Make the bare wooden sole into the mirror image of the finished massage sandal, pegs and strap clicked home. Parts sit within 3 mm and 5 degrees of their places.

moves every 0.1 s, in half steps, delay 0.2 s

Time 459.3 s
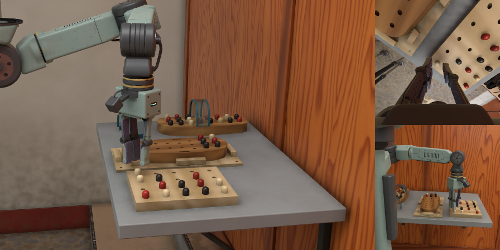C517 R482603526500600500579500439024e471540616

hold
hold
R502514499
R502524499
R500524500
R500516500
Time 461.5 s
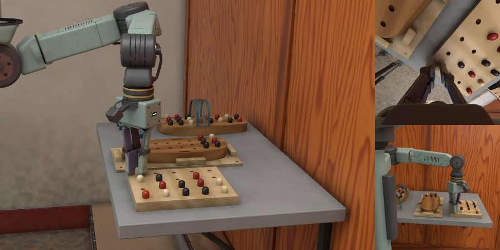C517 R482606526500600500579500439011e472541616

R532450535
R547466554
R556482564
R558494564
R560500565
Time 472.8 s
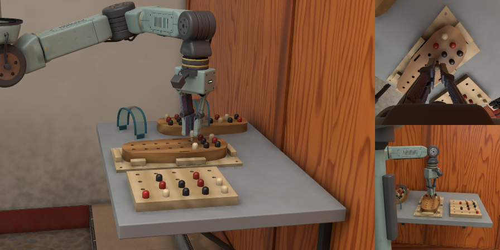C517 R512599568500600500583500444011e461544643

R499516498
R500514500
R501518502
R500524500
R500526500
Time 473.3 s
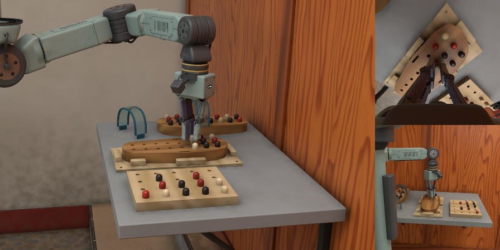C517 R512602568500600499583500444011e461546643

R500526500500500500500
R500522500
hold
R500510500
R500500500
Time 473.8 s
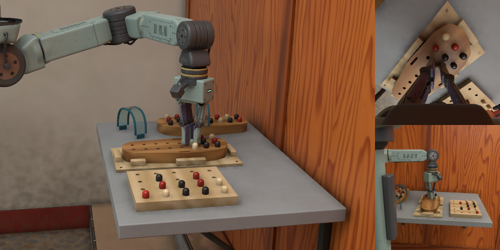C517 R512604568501600499583499444011e461547643

R500496500
hold
R500494500
hold
hold
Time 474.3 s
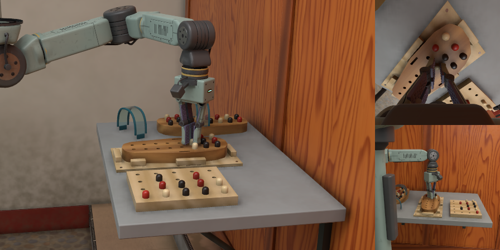C517 R512604568500600500583500444011e461546643

hold
R502502499
R500504500500500500510
R500504500500500500508
hold
hold
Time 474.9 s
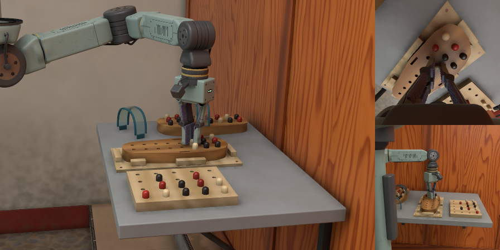C517 R512604568500600500583500444015e461547643

R500498500
R500486500
R498474494
R491470471
R480472447500500500505
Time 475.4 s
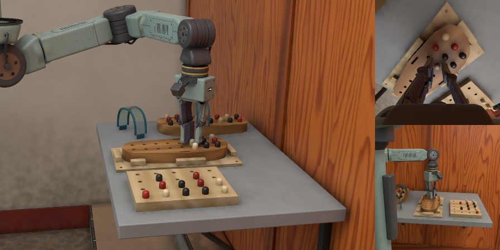C517 R512602568500600499583500444019e461545643

R473482428
R471492419
R470500415
R470500415
R470500415
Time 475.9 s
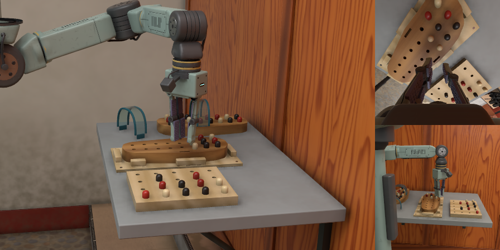C517 R505598549500600500583500444024e467542631

R468500415500500500500
R468502417
R470504417
R475514428
R480524445
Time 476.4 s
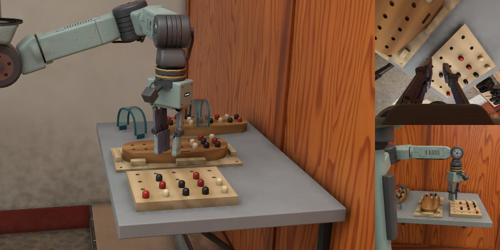C517 R497598526500600500583500444024e472541613

R490522470
R497516488
R499508498
hold
hold
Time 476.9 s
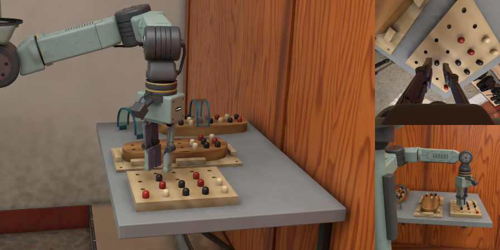C517 R494603518500600500583500444024e474543607

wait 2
R500514500
R500524500
R500524500
R500516500
R501508502
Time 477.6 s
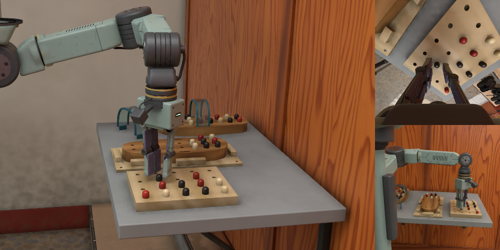C517 R494606518500600500583500444024e475544607

R501504502
R500502500
R500502500500500500476
hold
R500500500
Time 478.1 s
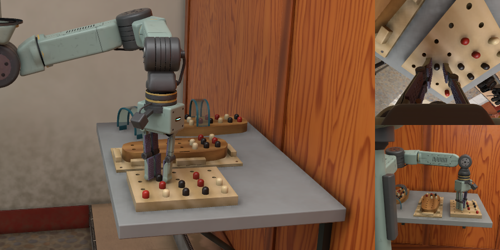C517 R494608519500600500583500444023e475545607

hold
hold
hold
hold
hold
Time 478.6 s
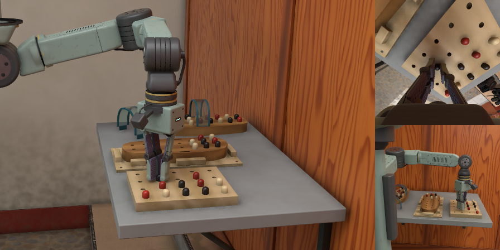C517 R494608519500600500583500444012e475545607

R500498500
R500488500
R501474502
R502458508
R505446519
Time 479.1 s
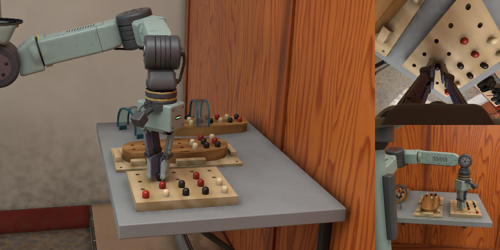C517 R494605519500600500583500444011e474544607

R512452546
R521466571
R526482586
R527494588
R526500590
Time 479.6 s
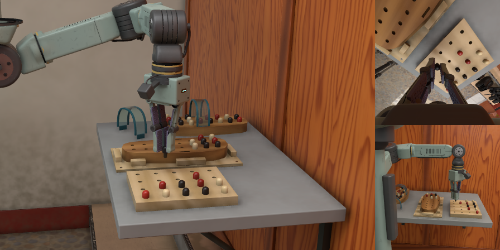C517 R498595533500600499583499444011e471539619

R525500589
R527500590
R527502588
R525502589
R525504587
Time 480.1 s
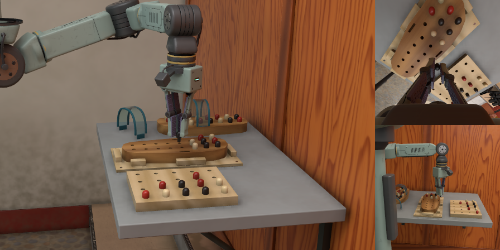C517 R505595557500600499583500444011e463541637

R523512579
R518518560
R511518534
R504514515
R501508504
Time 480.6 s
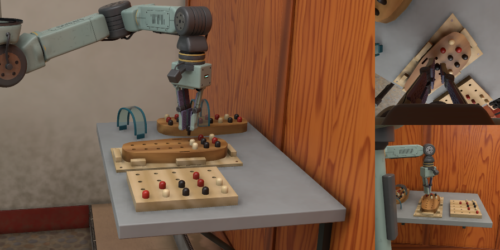C517 R510598575500600499583500444011e457544648

R500504500
hold
hold
hold
hold
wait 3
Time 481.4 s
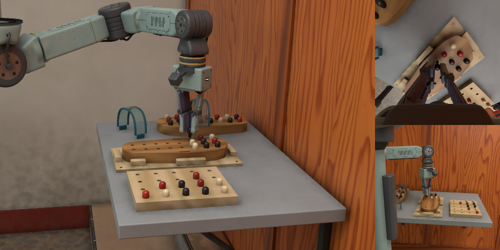C517 R510599575500600500583500444011e457545648

R500508500
R500514500
R502514499
R502512499
R500518500
R500524500
R500528500
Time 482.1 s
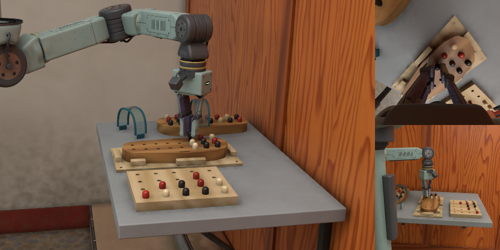C517 R511602575500600500583500444011e458546648

R500528500
R500526500
R500518500
R500508500
R500500500
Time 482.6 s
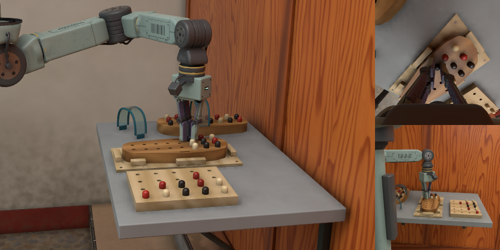C517 R510605575501600500583499444011e458547649

R500496500
R500494500
hold
hold
hold
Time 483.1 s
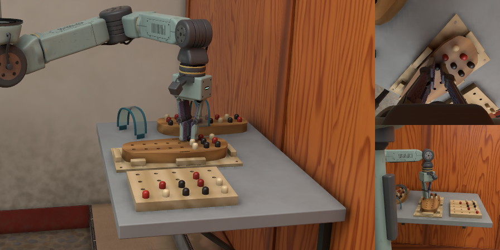C517 R510604575500600500583500444011e458547648

R500500500
R500502500500500500510
R500504500500500500508
hold
hold
R500498500
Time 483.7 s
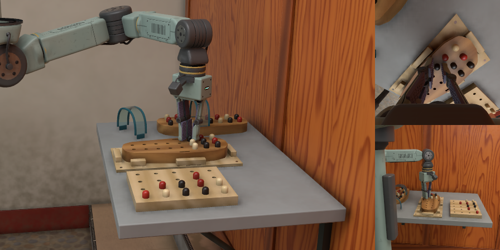C517 R511604575500600500583500444019e458547649

R500486500
R501474496
R501470471500506500500
R504474443500512500505
R505484422500514500500
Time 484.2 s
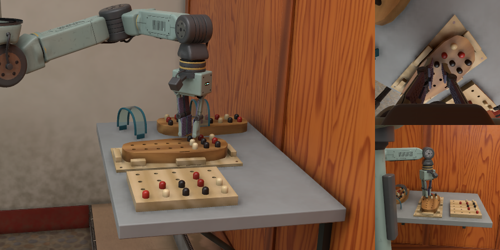C517 R511600573500600500582500443019e459545647

R504492412500516500500
R504498412500516500500
R506500412500514500500
R506500410499514498500
R506500410499514498500
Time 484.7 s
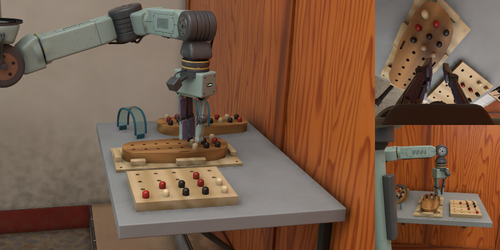C517 R512598550499600500573500432024e468544629

R506502410499516498500
R504506412500516500500
R504516427500514500500
R503524441498514499500
R502522468498510499500
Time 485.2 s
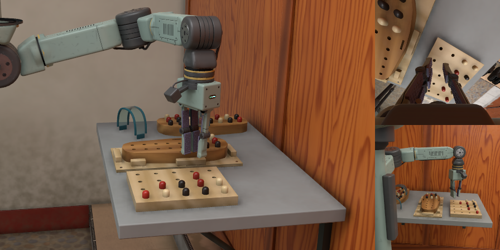C517 R513599527499600501563501422024e475545608

R501514489
R499508498500502500500
hold
hold
hold
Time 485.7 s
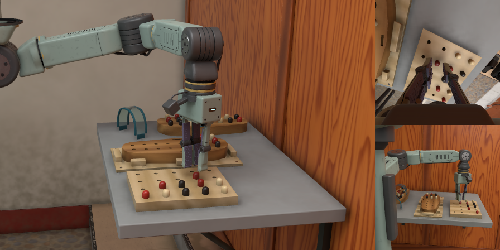C517 R513603523500600500559500419024e476548604

hold
R500512500
R500524500
R500524500
R500516500
R500508500
hold
